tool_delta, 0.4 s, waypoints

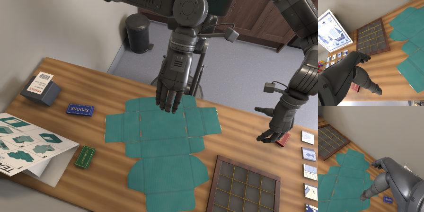R 60 440 242, 0 100 0, -28 0 -96, 96, tips 15 -12 123, 21 106 124, 4 106 125, -13 107 122, -28 104 102. L 395 603 198, -10 97 21, 2 -21 98, 96, tips 15 12 123, 21 -106 124, 4 -106 125, -13 -107 122, -28 -104 102. Base. Camera 1590, 1 91 41, 100 -1 0

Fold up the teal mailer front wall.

R500500500 L627496609510486516500 B500500500
